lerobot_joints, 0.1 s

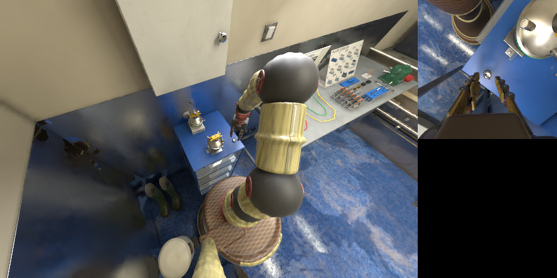R joints 32 0 42 105 0 33 -163, 409 -233 71, 0 0 -100, 75 67 0, 40. Torso joints 258. Camera 37 158 855, 47 -24 -85, -45 -89 0
{"j1.pos": 31.7, "j2.pos": -0.3, "j3.pos": 41.9, "j4.pos": 105.0, "j5.pos": 0.0, "j6.pos": 33.0, "j7.pos": -163.5, "grip.pos": 30, "t1.pos": 257.7}

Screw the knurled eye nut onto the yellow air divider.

{"j1.pos": 31.6, "j2.pos": 0.6, "j3.pos": 42.7, "j4.pos": 104.7, "j5.pos": 0.0, "j6.pos": 31.7, "j7.pos": -163.4, "grip.pos": 30, "t1.pos": 257.7}
